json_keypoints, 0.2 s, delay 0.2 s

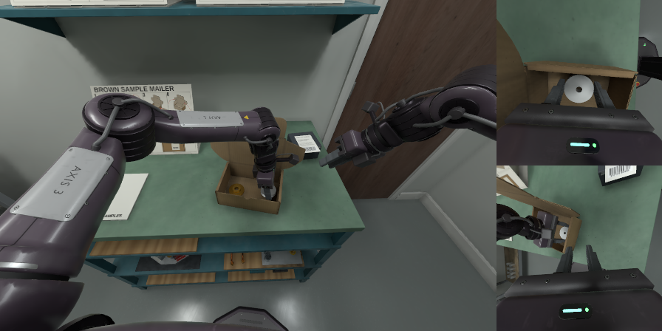R 518 -185 211, 25 46 -85, 27 -87 -40, 25. L 534 -33 43, -2 -17 -98, -99 10 1, 55. Base. Head 6 46. Camera 138 4 576, 69 7 -72, 10 -100 0
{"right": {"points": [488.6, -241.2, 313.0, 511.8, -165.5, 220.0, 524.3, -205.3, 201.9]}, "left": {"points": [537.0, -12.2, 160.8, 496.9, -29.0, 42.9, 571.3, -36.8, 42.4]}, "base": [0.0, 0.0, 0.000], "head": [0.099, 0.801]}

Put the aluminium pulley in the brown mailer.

{"right": {"points": [487.8, -239.4, 313.7, 511.1, -163.7, 220.7, 523.6, -203.5, 202.6]}, "left": {"points": [537.8, -12.2, 138.7, 503.2, -30.2, 20.6, 567.9, -36.9, 20.6]}, "base": [-0.1, -0.1, 0.000]}
